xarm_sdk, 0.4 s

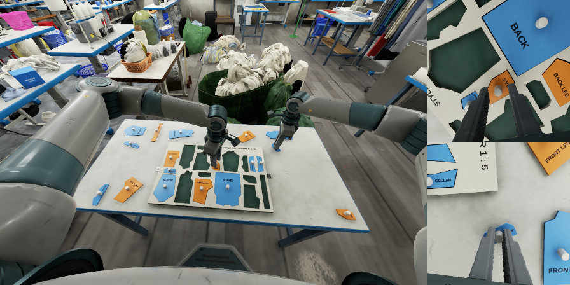R 647 -286 36, 0 0 -100, 98 -21 0, 12. L 523 20 46, 1 0 -100, -92 40 -1, 32. Base. Head 4 49. Camera 135 4 626, 66 4 -75, 7 -100 0
right.set_servo_cartesian([646.7, -286.0, 36.4, 179.8, -0.1, 77.6])
right.set_gripper_position(82)
left.set_servo_cartesian([522.5, 20.1, 45.6, -179.7, 0.0, -113.5])
left.set_gripper_position(210)
base.move(0.0, 0.0, 0.0)
head.move(3.8, 48.7)

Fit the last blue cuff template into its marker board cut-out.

right.set_servo_cartesian([622.1, -238.5, 74.2, 180.2, 0.1, 90.5])
right.set_gripper_position(0)
left.set_servo_cartesian([503.3, 70.7, 71.6, -179.7, 0.1, -104.0])
base.move(0.1, -0.1, 0.0)
head.move(3.7, 48.7)
